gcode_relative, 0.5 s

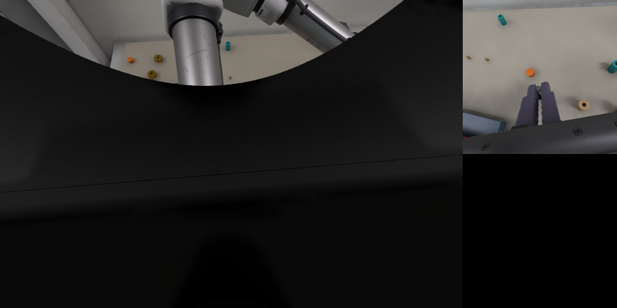R 627 -235 988, 66 26 -70, 36 -93 -2, 7. Base. Head -5 69. Camera 226 -5 1422, 36 -3 -93, -8 -100 0

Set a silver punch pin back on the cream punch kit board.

G91 G1 X-0.2 Y0.3 Z-5.7 A0.0 B0.0 C0.0 S0.0
